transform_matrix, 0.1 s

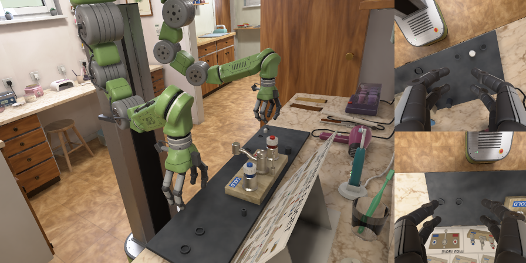R 437 -312 141, 0 1 -100, 1 100 1, 80, tips 18 -48 147, 18 48 147, -18 48 147, -18 -48 147. L 429 297 113, 0 -1 -100, 38 92 -1, 40, tips 19 28 147, 18 -28 147, -18 -28 147, -18 28 147. Base. Camera 816 -739 593, -54 72 -43, 82 56 -10
right matrix: -1.000 0.008 0.001 0.437 0.008 1.000 0.005 -0.312 -0.001 0.005 -1.000 0.141; gripper: 0.080; thumb: 0.018 -0.048 0.147; index: 0.018 0.048 0.147; middle: -0.018 0.048 0.147; ring: -0.018 -0.048 0.147
left matrix: -0.925 0.381 -0.002 0.429 0.381 0.925 -0.011 0.297 -0.003 -0.011 -1.000 0.113; gripper: 0.040; thumb: 0.019 0.028 0.147; index: 0.018 -0.028 0.147; middle: -0.018 -0.028 0.147; ring: -0.018 0.028 0.147
base: 0.000 0.000 0.000

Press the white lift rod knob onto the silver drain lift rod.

right matrix: -1.000 0.008 0.001 0.437 0.008 1.000 0.006 -0.312 -0.001 0.006 -1.000 0.141; gripper: 0.081; thumb: 0.018 -0.049 0.147
left matrix: -0.872 0.490 0.001 0.420 0.490 0.872 -0.001 0.330 -0.001 -0.001 -1.000 0.082; index: 0.018 -0.029 0.147
